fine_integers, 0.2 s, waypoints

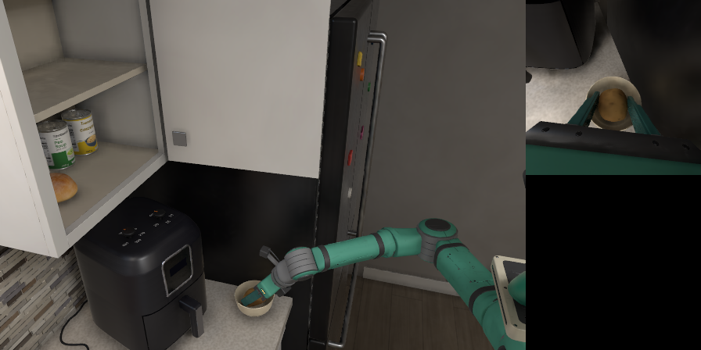R 347 655 60, 25 57 -79, 92 -40 0, 65. Camera -597 334 1019, 84 26 -47, 29 -96 0
34652,65529,6002,-22334,-14660,-7731,6503

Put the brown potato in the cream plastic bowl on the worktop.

34650,65549,5378,-22326,-14661,-7739,8003
